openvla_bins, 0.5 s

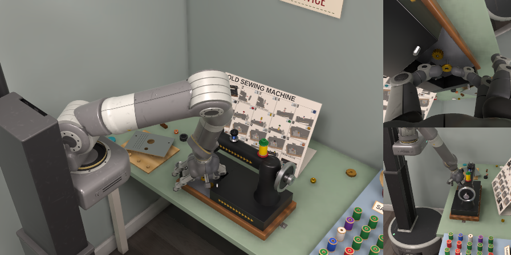R 44 187 1795, 3 50 86, -99 11 -3, 18, tips 0 -22 158, 30 106 170, 0 19 160, -30 105 171. Base. Camera 1321, -2 -78 -62

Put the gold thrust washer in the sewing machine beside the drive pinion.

128 135 133 128 128 128 6 128 128 128 128 128 128 128 128 128 128 128 128 128 128 128
